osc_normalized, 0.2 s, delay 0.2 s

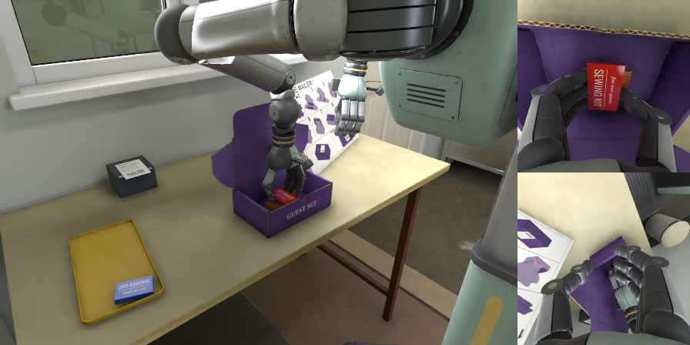R 385 -121 204, 0 18 -98, -86 51 9, 30, tips 0 -25 145, 23 23 147, 0 23 146, -23 23 147. L 418 78 54, 0 2 -100, 1 100 2, 45, tips 0 33 145, 23 -31 146, 0 -31 146, -23 -30 146. Base. Camera -186 631 544, 70 -55 -46, -62 -78 -2

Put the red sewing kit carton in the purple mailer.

[0.000, 0.000, 0.000, 0.000, 0.000, 0.000, 0.53, 0.000, 0.000, 0.000, 0.000, 0.000, 0.000, 0.000, 0.000, 0.000, 0.000, 0.000, 0.000, 0.001, 0.000, -0.004, 0.000, 0.000, 0.000, 0.52, 0.000, 0.000, 0.000, 0.000, 0.000, 0.000, 0.000, 0.000, 0.000, 0.000, 0.000, 0.000, 0.000, 0.000, 0.000]
